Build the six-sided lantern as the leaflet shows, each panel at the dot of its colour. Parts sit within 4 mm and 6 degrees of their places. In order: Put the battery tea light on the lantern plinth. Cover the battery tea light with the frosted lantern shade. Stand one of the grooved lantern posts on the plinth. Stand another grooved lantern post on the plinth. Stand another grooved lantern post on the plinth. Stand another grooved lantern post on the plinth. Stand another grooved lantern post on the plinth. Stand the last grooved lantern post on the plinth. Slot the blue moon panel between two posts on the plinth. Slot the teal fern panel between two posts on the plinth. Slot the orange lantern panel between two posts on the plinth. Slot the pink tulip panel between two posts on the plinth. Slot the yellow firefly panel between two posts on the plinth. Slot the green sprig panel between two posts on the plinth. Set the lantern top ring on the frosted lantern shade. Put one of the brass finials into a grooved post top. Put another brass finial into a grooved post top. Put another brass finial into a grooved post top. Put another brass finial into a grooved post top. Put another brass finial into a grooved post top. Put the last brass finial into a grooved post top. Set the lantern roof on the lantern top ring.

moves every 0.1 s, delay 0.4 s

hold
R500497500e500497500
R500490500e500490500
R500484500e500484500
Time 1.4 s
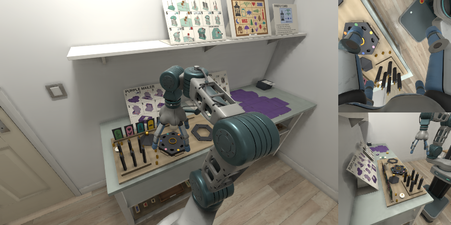C536 R504613359500600500422500437160t500407658i593500658m500593658r407500658e539557300

R500482500e500482500
R500487500e500487500
Re500494499
hold
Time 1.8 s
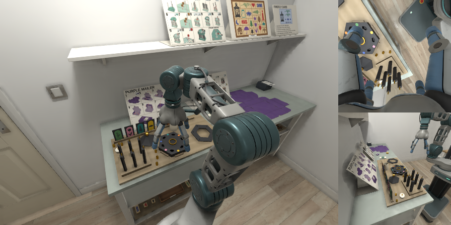C536 R504613359500600500422500437160t500407658i593500658m500593658r407500658e539558301

hold
hold
hold
B507500497
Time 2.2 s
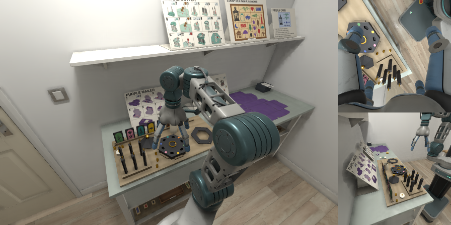C536 R504613359500600500422500437160t500407658i593500658m500593658r407500658e539557300

B520500491
B530500486
R498501502 B529500486
B517500491
hold
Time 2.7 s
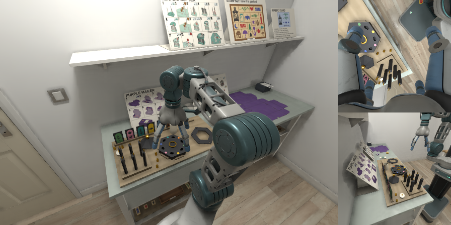C536 R504613359500600500422500437160t500407658i593500658m500593658r407500658e538557301

hold
hold
hold
hold
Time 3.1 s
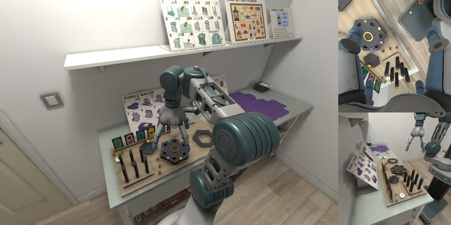C536 R504613359500600500422500437160t500407658i593500658m500593658r407500658e539557300

hold
hold
hold
R499500501
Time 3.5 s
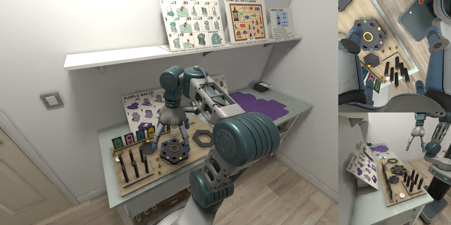C536 R504613359500600500422500437160t500407658i593500658m500593658r407500658e539557300

R495501503
R489503506499501501500
R483505510499503501500e488500510
R477507513499503501500e480500511
R470509515499504501500e475500513
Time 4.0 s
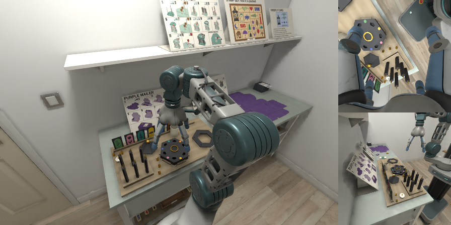C536 R503613360500600500422500437160t500407658i593500658m500593658r407500658e538557301

R465509516499505501500e471499514
R463510516500505501500e468499512
R460511514500505501500e465499510
R459512511501505501500e463500507
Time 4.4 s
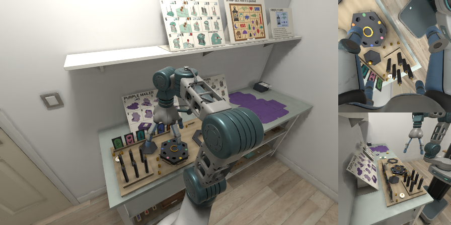C536 R496616364498600498420497440160t500407658i593500658m500593658r407500658e534556305

R461512508501505500500e462500503
R464512505501505499500e463500500
R467512502502505499500e465500497
R471512499502505498500e469500495
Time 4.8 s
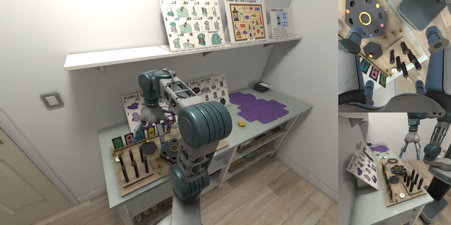C536 R480621371496600497416495446160t500407658i593500658m500593658r407500658e520556311

R476510497502504498500e473500494
R481508497502503498500e478500493
R487506497e484500494
R492504497501501499500e489500495
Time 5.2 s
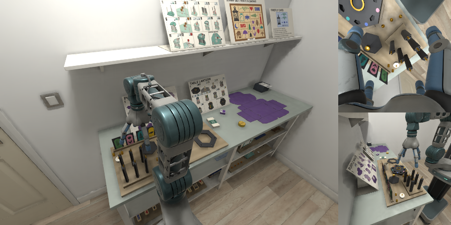C536 R464627373498600498412497453160t500407658i593500658m500593658r407500658e501556312

hold
hold
R500500500
hold
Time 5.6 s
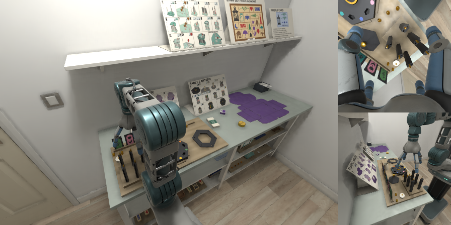C536 R458630371500600499410499456160t500407658i593500658m500593658r407500658e494556310

hold
R494504502t500511500i490500500m500490500r510500500
R488509503500499500500t500512500i488500500m500488500r512500500
R484511503500497500500t500511500i489500500m500489500r511500500
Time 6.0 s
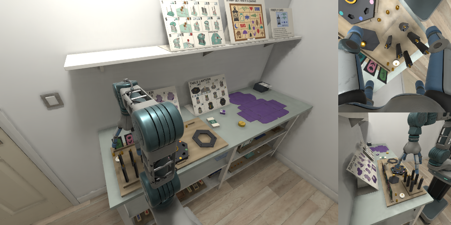C536 R457630371500600500410500456160t500407658i593500658m500593658r407500658e494556309

R484512503500496500500t500510499i490500499m500490499r510500499
R484512504500494500500t500511500i489500500m500489500r511500500
R483513504500492500500t500511500i489500500m500489500r511500500
R484513504501491500500t500512500i489500500m500489500r511500500
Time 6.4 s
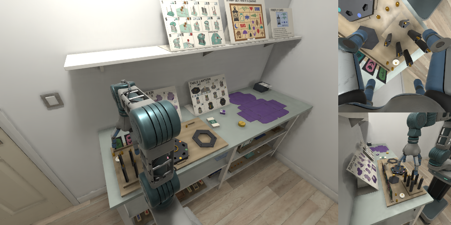C536 R453633372500600500411500454145t500418658i583500658m500583658r417500658e491556312

R484512504501491501500t500511500i489500500m500489500r511500500
R484512503500491501500t500511500i489500500m500489500r511500500
R485513504500491500500t500512500i489500500m500489500r511500500
R485514504500491500500t500512500i489500500m500489500r511500500
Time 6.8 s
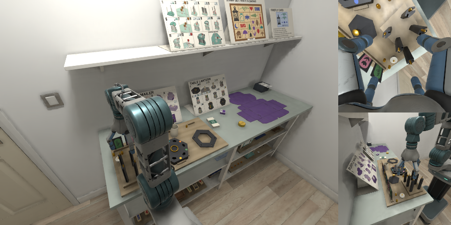C536 R446638374500600500416500445120t500431658i571500658m500571658r429500658e487556317

R485514504500492500500t500512500i489500500m500489500r511500500
R486514503500492500500t500512500i488500500m500488500r512500500
R486515504501491501500t500512500i488500500m500488500r512500500
R487515504501491501500t500511500i487500500m500487500r513500500
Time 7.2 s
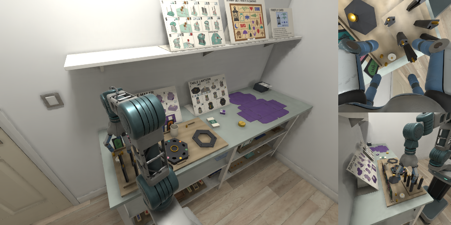C536 R441643376500600500423500436097t500444658i560500658m500560658r440500658e483557320

R488516503500492500500t500506500i487500500m500487500r513500500
R488517503500492500500t500503499i495500499m500495499r505500499
R489517503500491501500t500512496i483500495m500483495r517500495
R490517503501491501500t500505499i493500498m500493498r507500498
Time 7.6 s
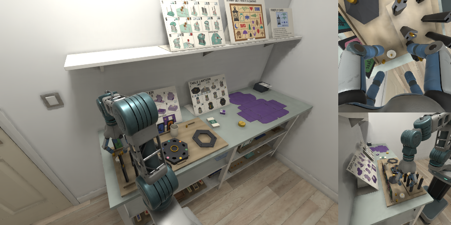C536 R434650377500600500434500425065t500460658i545500658m500545658r455500658e477559326

R491518503501491500500t500510497i483500495m500483495r517500495
R492519502500492500500t500494502i505500502m500505502r495500502
R494520502500492500500
R497520502500494500500
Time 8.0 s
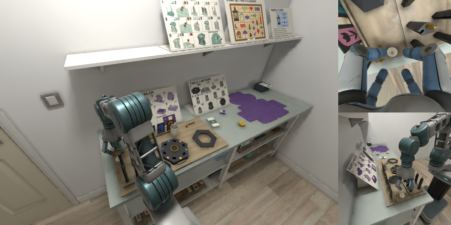C536 R429657379500600499442500418045t500468656i533500656m500533656r467500656e473561329

R498520501500495501500
R498519500
R500516500
R500509500
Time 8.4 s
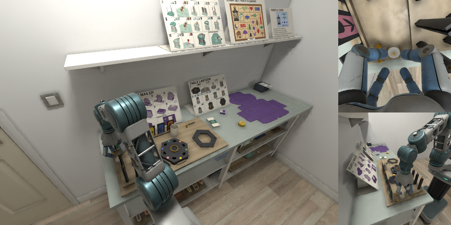C536 R426665380500600500453500412048t500466657i533500656m500533656r467500656e469564333

R500503500
hold
hold
R500508500
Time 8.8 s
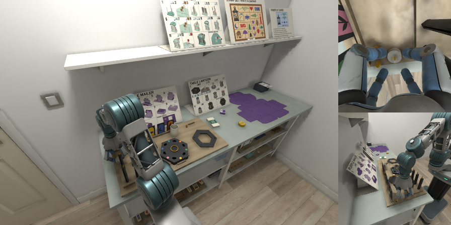C536 R426673380500600499456499410052t500464657i535500657m500535657r465500657e467566337

R500516500
R500518500
R500514500
R500508499
hold
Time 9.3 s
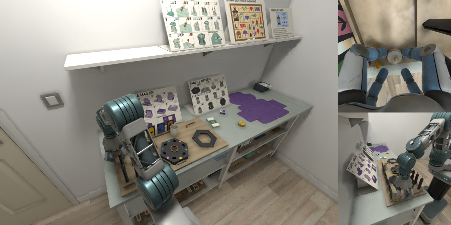C536 R426674380500600500455500410052t500464657i535500657m500535657r465500657e466567337

hold
hold
Rt500504500i496500500m500496500r504500500
hold
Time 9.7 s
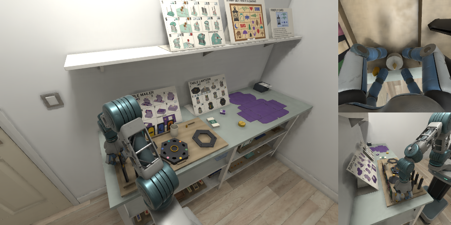C536 R426680380500600500455499410052t500464657i535500657m500535657r465500657e464569340

Rt500505500i496500500m500496500r504500500
Rt500505500i496500500m500496500r504500500
Rt500504500i496500500m500496500r504500500
Rt500505500i496500500m500496500r504500500
Rt500505500i496500500m500496500r504500500
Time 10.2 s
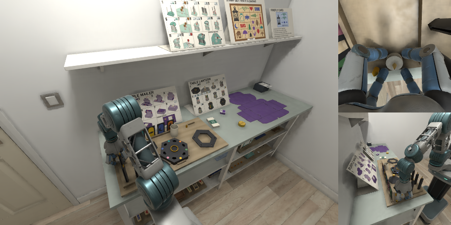C536 R426680380500600500455500410047t500467657i533500657m500533657r467500657e464569339

Rt500505500i496500500m500496500r504500500
Rt500499500i501500500m500501500r504500500
Rt500503498i496500498m500496498r504500498
Rt500507497i490500496m500490496r509500496
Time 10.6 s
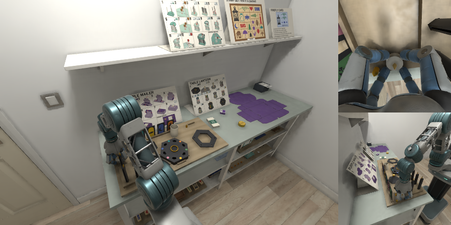C536 R426680380500600500455500410035t500474658i528500657m500528657r472500657e464569339

Rt500510496i486500494m500486494r512500494
R500495500t500507497i489500496m500489496r509500496
R500487500
R501476501m500489496r509500496
R503466501
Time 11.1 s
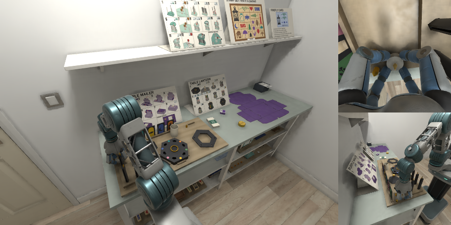C536 R426680380500600500455500410034t500474657i527500657m500527657r474500657e464569339

R509459503t500508497i488500495m500488495r510500495
R516456505t500509497i487500495m500486495r512500495
R525459509i485500494m500485494r513500495
R534467512
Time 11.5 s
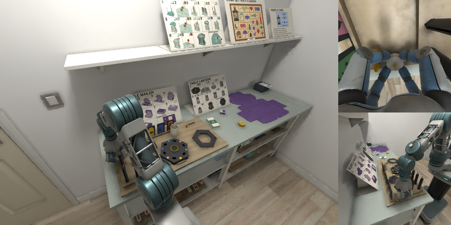C536 R426675380500600500455500410033t500475657i526500657m500527657r474500657e466567337

R542476514t500509496
R547485516i486500494
R549492516
R550497516
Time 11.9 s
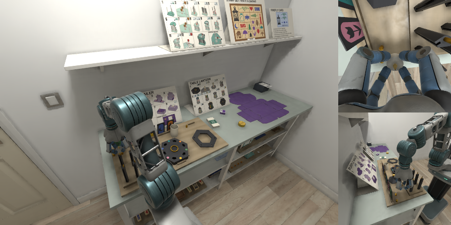C536 R432657382499600500455500410032t500475657i526500657m500527657r475500656e475561332

R551500515
R551502513
R551504512
R551506510
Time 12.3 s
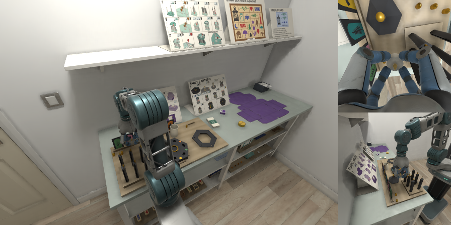C536 R451650388499600500456500410032t500475657i526500657m500527657r475500657e487559331

R551508508
R551510506
R550513504
R549518502
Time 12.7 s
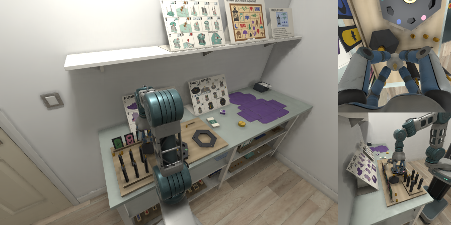C536 R473650393499600500456499410032t500475657i526500657m500527657r475500657e497558331

R542522500
R531526499
R519526498
R508523499
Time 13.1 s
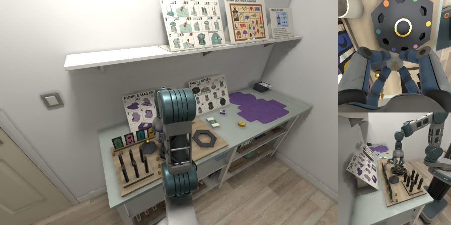C536 R495655396499600500456499410032t500475657i526500657m500527657r475500657e507558333

R503515500
R500507500
hold
hold
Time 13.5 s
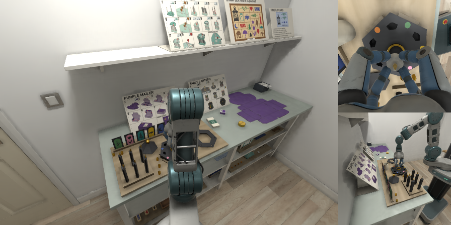C536 R509665396499600499456499410032t500475657i526500657m500527657r475500657e513559337

hold
R500501499
R501503499
R501504499
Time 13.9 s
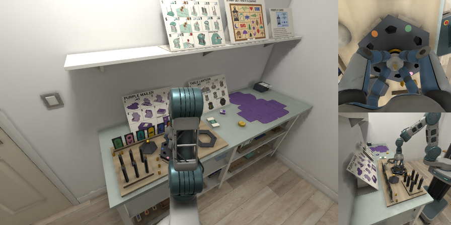C536 R509670396500600500456499410032t500475657i526500657m500527657r475500657e513560339

R500505500
R500505500
R500505500
R500505499m501485494
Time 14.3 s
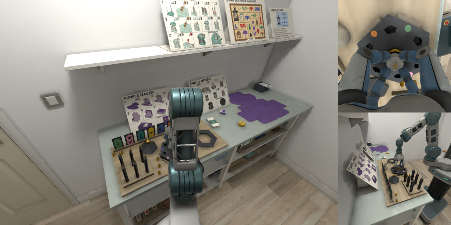C536 R510670395500600500455500410032t500475657i526500657m500527657r475500657e513560339

R500505499m501485494
R500503500m501485494
Rm501485494
R500500500m501485494
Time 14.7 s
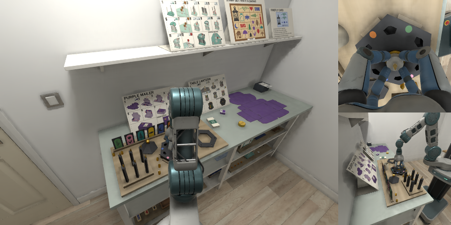C536 R510673395500600500455500410032t500475657i526500657m500527657r475500657e513560341

Rm501485494
Rm501485493
Rt500504498i493500497m501492497r507500497
R500501500t500501500i501500500m500500501r499500500
Rt500498500i502500500m500502500r498500500
R500500500t500496500i504500500m500504500r496500500
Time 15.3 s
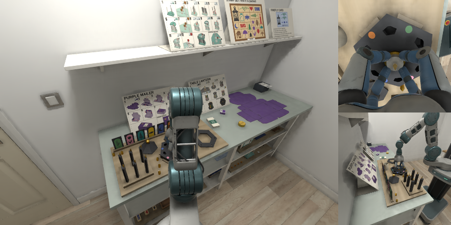C536 R510674395500600500455500410032t500475657i526500657m500527657r475500657e513561342

R500497500t500490500i509500500m500509499r491500500
R500490500t500490500i509500500m500509499r491500500
R500486500t500493500i506500500m500506500
R500486500
R500490500
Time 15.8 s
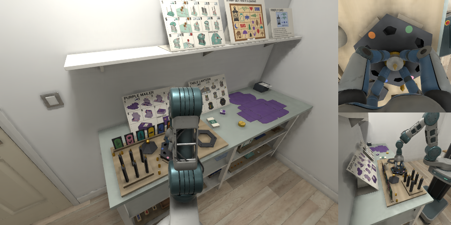C536 R510674395500600500455500410037t500473657i529500657m500529657r472500657e513561342

hold
hold
hold
R498494508500501500500t500487500i513500500m500513500r487500500
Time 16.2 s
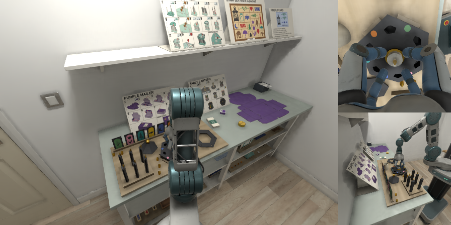C536 R510668395500600500455500410054t500463657i536500657m500537657r464500657e513559338

R496488518500504500500t500479500i522500500m500521500r479500500
R493481529500514500500
R491475538500525500500t500489500r488500500
R491471543500532500500i505500500
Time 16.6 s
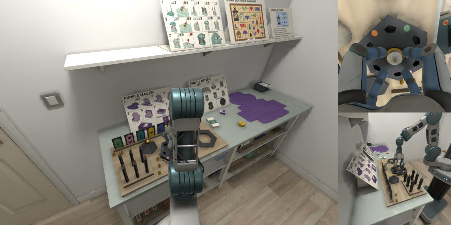C536 R510668395500600500455500410054t500463657i536500657m500537657r463500657e513559338

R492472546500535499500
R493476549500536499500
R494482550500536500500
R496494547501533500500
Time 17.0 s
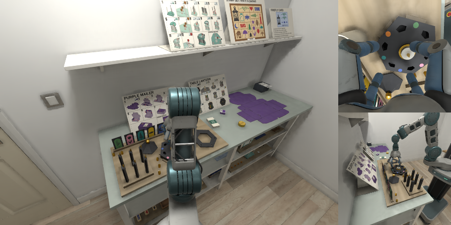C536 R507658409500600500434500425095t500443657i557500657m500556657r444500657e510562345

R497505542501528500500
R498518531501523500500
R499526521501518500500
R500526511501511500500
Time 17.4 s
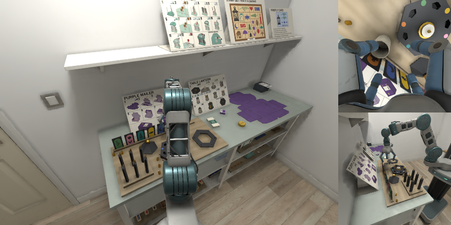C536 R504649429500600499405500468096t500442657i558500657m500557657r443500657e507572361

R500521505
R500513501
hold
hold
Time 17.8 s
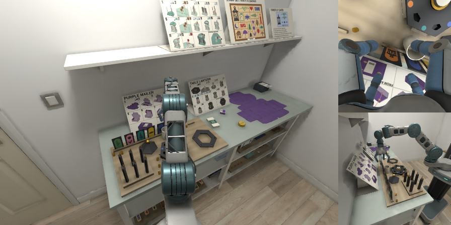C536 R504657441500600499400500499096t500442657i558500657m500557657r443500657e506583370

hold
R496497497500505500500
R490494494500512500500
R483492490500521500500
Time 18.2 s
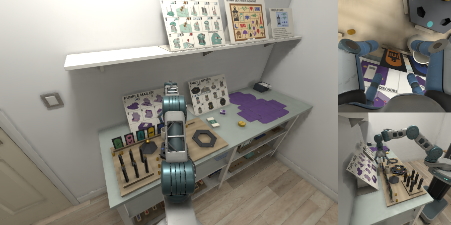C536 R504661442500600500400500500096t500442657i558500657m500557657r443500657e506583370

R479493488500528500500
R480496488500528500500
R484499489499522500500
R490505493499513500500
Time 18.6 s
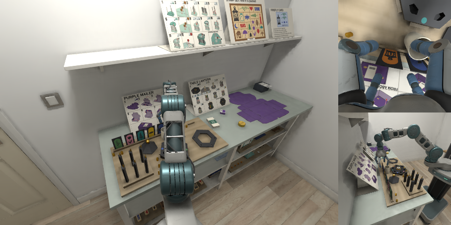C536 R501660440500600500401500512096t500442657i558500657m500557657r443500657e504582369

R495510497500506500500
R498508499
hold
R501500500
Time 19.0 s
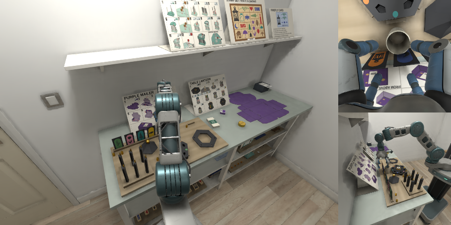C536 R493658435500600500412500547096t500442657i558500657m500557657r443500657e499578365

hold
hold
hold
R499508500
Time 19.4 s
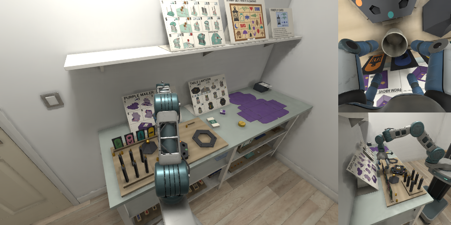C536 R492661435500600500413500549096t500442657i558500657m500557657r443500657e498578365

R499516500
R499518500
R500515500
R500509500
hold
